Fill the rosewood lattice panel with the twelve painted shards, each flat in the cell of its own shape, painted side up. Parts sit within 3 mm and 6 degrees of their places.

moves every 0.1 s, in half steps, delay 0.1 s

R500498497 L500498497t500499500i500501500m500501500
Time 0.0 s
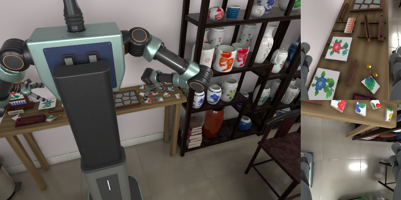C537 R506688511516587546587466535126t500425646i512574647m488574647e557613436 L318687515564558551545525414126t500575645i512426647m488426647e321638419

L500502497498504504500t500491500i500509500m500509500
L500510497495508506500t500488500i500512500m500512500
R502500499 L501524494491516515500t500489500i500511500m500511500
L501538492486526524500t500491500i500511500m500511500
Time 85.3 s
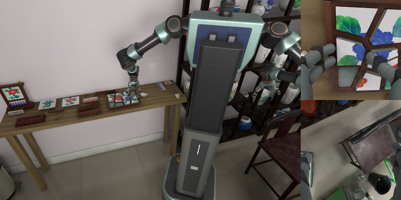C537 R695688513538587530592466482126t500425646i512574647m488574647e697613423 L465729567494600498404493471053t500535646i512465647m488466647e464619507

L523464517
L547466537
L571474556500496500500
L587486567500492497500
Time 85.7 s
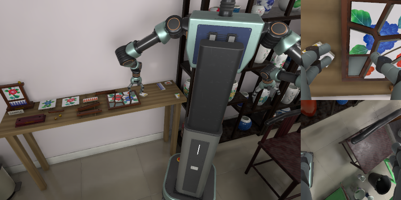C537 R695688513538587530592466482126t500425646i512574647m488574647e697613423 L474722574494600498405493470066t500542646i512459647m488459647e465620510

L594494576500490497500
L594498576500490497500
L596500575502490499500
L596500575502492499500
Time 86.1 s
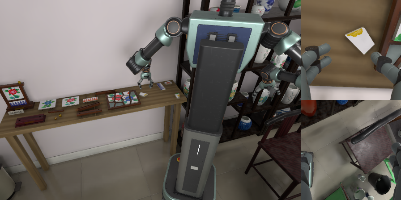C537 R695688513538587530592466482126t500425646i512574647m488574647e697613423 L494722591496600498407495463066t500542646i512459647m488459647e483639518

L596500575500492497500
L596500575500490497500
L593500575503490498500
L596502575503492498500
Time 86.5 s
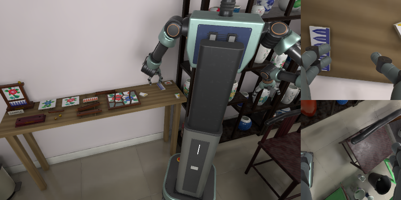C537 R695688513538587530592466482126t500425646i512574647m488574647e697613423 L515722608498600499410497457066t500542646i512459647m488459647e504648531

L595506573502492499500
L591510571502490499500
L579514563503492498500
L565516551503494498500
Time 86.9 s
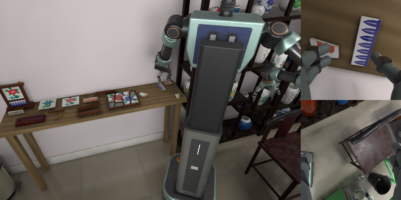C537 R696688513538587530592466482126t500425646i512574647m488574647e697613423 L535725623499600499413499451066t500542646i512459647m488459647e524646547

L541514534502496499500
L526510520
L512504509502498499500
hold
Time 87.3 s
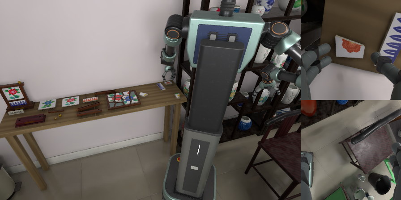C537 R695688513538587530592466482126t500425646i512574647m488574647e697613423 L542727629500600500414500449066t500542646i512459647m488459647e531642555

hold
hold
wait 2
L496500498
hold
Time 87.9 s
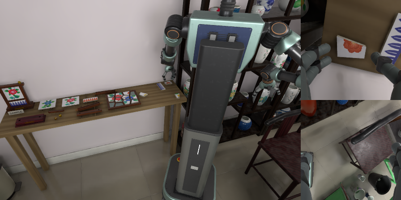C537 R695688513538587530592466482126t500425646i512574647m488574647e697613423 L541727629500600500414500449066t500542646i512459647m488459647e531642555

hold
hold
L499510498
L498524501498498501500
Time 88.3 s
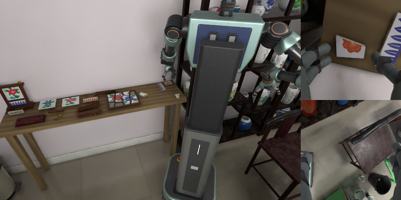C537 R695688513538587530592466482126t500425646i512574647m488574647e697613423 L541728629500600500414500449066t500542646i512459647m488459647e531642555

L498532501
L500528500t500496500i500504500m500504500
L499520498t500495500i500505500m500505500
L499510498t500495500
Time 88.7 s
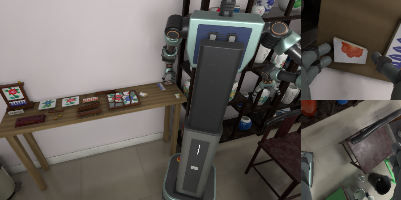C537 R696688513538587530592466482126t500425646i512574647m488574647e697613423 L541734629500600499414499448063t500541646i512460647m488460647e534638560

Lt500495500i500505500m500505500
Lt500495500i500505500m500505500
Lt500500499i500505500m500501500
Lt500497499i500502499m500502499
Lt500493499i500504499m500505499
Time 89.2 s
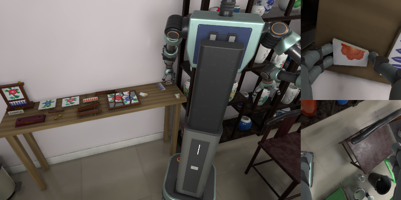C537 R695688513538587530592466482126t500425646i512574647m488574647e697613423 L541735629500600499414499448056t500537645i512465647m488465647e534637561

Lt500488498i500506498m500507498
Li500507499m500507499
Li500508499m500508499
L498496497
L498486497
L496472498
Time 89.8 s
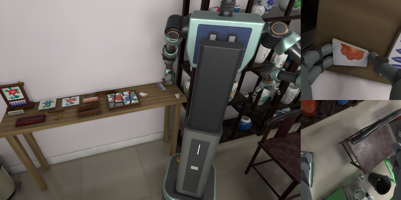C537 R695688513538587530592466482126t500425646i512574647m488574647e697613423 L541735629500600499414499448054t500536645i512465647m488465646e533638560

L487452493502506499500
L471440482502514499500
L441448462500534500500
L412464449500554500500
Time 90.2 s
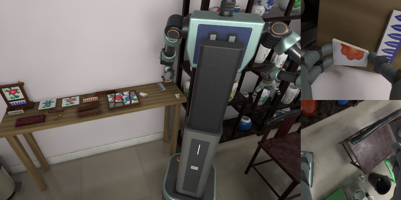C537 R696688513538587530592466482126t500425646i512574647m488574647e697613423 L537725627500600500410500456054t500536645i512465647m488465646e524645549

L399484441500564500500
L392494439500568500500
L395500440500566500500
L391500438500568500500
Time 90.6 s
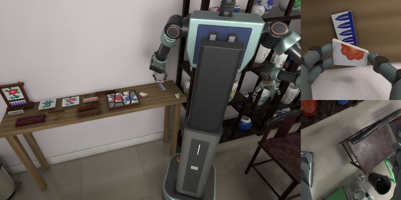C537 R695688513538587530592466482126t500425646i512574647m488574647e697613423 L515722614500600500400500501054t500536645i512465647m488465646e504647535

L395500440500568500500
L394500438498570501500
L394500438497568500500
L395500440499566498500
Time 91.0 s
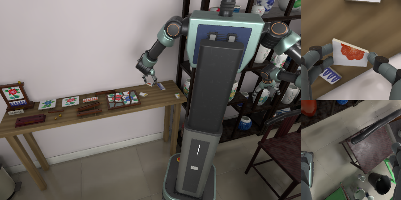C537 R695688513538587530592466482126t500425646i512574647m488574647e697613423 L492722601499600500414500550054t500536645i512465647m488465646e484638524

L398504440500566500500
L399508441500566500500
L414512450500558500500
L430512458500546500500
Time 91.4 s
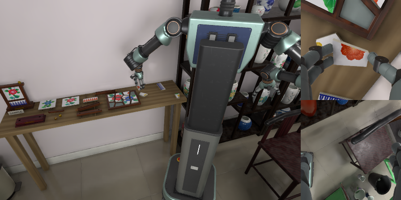C537 R695688513538587530592466482126t500425646i512574647m488574647e697613423 L470724589500600500447500585054t500536645i512465647m488465646e471627518

L450512468500534500500
L468508482500522500500
L485504491
L495500496501504502500
